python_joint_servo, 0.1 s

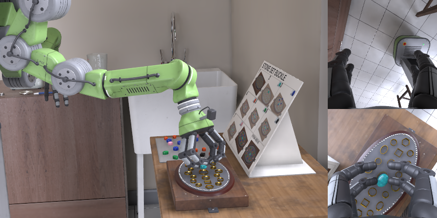R joints 42 -34 87 44 137 92 -78, 373 -550 65, 7 -42 -91, -99 -17 0, 19, tips 18 -17 130, 18 17 131, -18 18 131, -18 -18 131. L joints 49 -40 69 84 62 -151 103, 277 426 87, 0 0 -100, 0 -100 0, 126, tips 18 74 147, 18 -74 147, -18 -74 147, -18 74 147. Torso joints 759. Base. Camera -367 -1688 541, 46 86 -23, 87 -48 -4
right.servo_j([0.732, -0.589, 1.514, 0.760, 2.389, 1.603, -1.367])
right.gripper.move(0.019)
right.move_thumb(0.018, -0.017, 0.130)
right.move_index(0.018, 0.017, 0.131)
right.move_middle(-0.018, 0.018, 0.131)
right.move_ring(-0.018, -0.018, 0.131)
left.servo_j([0.861, -0.690, 1.211, 1.466, 1.088, -2.630, 1.798])
left.gripper.move(0.126)
left.move_thumb(0.018, 0.074, 0.147)
left.move_index(0.018, -0.074, 0.147)
left.move_middle(-0.018, -0.074, 0.147)
left.move_ring(-0.018, 0.074, 0.147)
torso.move(0.759)
base.move(0.000, 0.000, 0.000)

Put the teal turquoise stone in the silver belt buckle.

right.servo_j([0.728, -0.575, 1.478, 0.755, 2.400, 1.569, -1.341])
right.move_thumb(0.018, -0.018, 0.131)
right.move_middle(-0.018, 0.012, 0.130)
right.move_ring(-0.018, -0.013, 0.129)
